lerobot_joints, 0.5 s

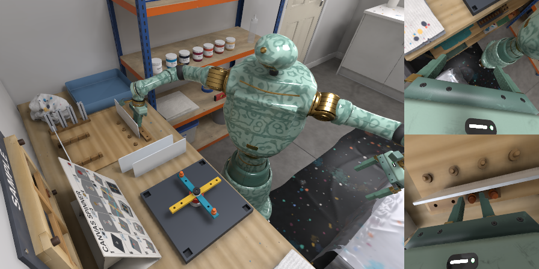R joints 130 127 -117 109 100 -101 45, 247 -624 57, 16 -10 -98, -47 -88 1, 34. L joints -24 80 60 110 163 -122 -10, 360 411 274, 15 -54 -83, -96 -27 1, 110. Torso joints 289. Base. Camera 1047 73 934, -68 -26 -68, -40 91 4
{"right_j1.pos": 130.3, "right_j2.pos": 127.4, "right_j3.pos": -117.4, "right_j4.pos": 109.4, "right_j5.pos": 100.0, "right_j6.pos": -100.8, "right_j7.pos": 45.3, "right_grip.pos": 31, "left_j1.pos": -24.5, "left_j2.pos": 79.9, "left_j3.pos": 60.2, "left_j4.pos": 110.4, "left_j5.pos": 162.8, "left_j6.pos": -121.5, "left_j7.pos": -9.8, "left_grip.pos": 100, "t1.pos": 288.7, "forward.pos": 0.0, "left.pos": 0.0, "turn_left.pos": 0.0}

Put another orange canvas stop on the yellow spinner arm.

{"right_j1.pos": 131.4, "right_j2.pos": 127.9, "right_j3.pos": -119.8, "right_j4.pos": 108.7, "right_j5.pos": 97.9, "right_j6.pos": -98.9, "right_j7.pos": 44.1, "right_grip.pos": 31, "left_j1.pos": -24.5, "left_j2.pos": 79.9, "left_j3.pos": 60.2, "left_j4.pos": 110.4, "left_j5.pos": 162.8, "left_j6.pos": -121.6, "left_j7.pos": -9.8, "left_grip.pos": 100, "t1.pos": 288.5, "forward.pos": -0.1, "left.pos": 0.1, "turn_left.pos": 0.0}
